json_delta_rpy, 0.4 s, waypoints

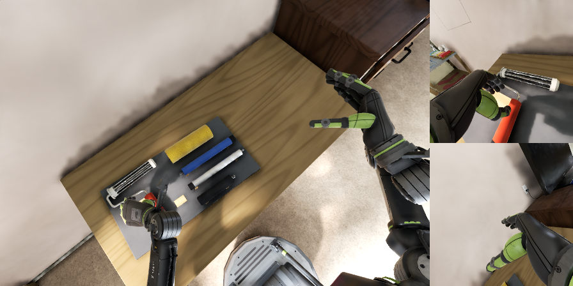R 440 -282 1261, 90 39 -20, 43 -88 20, 96, tips 15 -12 123, 21 106 124, 4 106 125, -13 107 122, -28 104 102. L 636 180 878, 32 -14 -94, -67 -73 -12, 44, tips 15 -17 124, 21 -76 125, 4 -76 125, -12 -77 122, -28 -79 110. Base. Camera 387 64 1668, 29 -25 -92, -66 -76 0

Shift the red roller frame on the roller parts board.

{"right": {"position": {"x": 0.0, "y": -0.5, "z": -0.2}, "rotation": {"roll": 0.0, "pitch": -0.1, "yaw": 0.0}}, "left": {"position": {"x": -9.2, "y": -16.6, "z": -8.3}, "rotation": {"roll": -0.7, "pitch": -0.8, "yaw": 26.1}, "thumb": {"thumb_x": 0.0, "thumb_y": 0.2, "thumb_z": -0.1}, "index": {"index_x": 0.1, "index_y": 0.6, "index_z": -0.2}, "middle": {"middle_x": 0.0, "middle_y": -0.5, "middle_z": -0.2}, "ring": {"ring_x": 0.0, "ring_y": 0.4, "ring_z": 0.1}, "little": {"little_x": -0.3, "little_y": 0.0, "little_z": 0.0}}, "base": {"forward": -0.1, "left": 0.1, "turn_left": 0.0}}
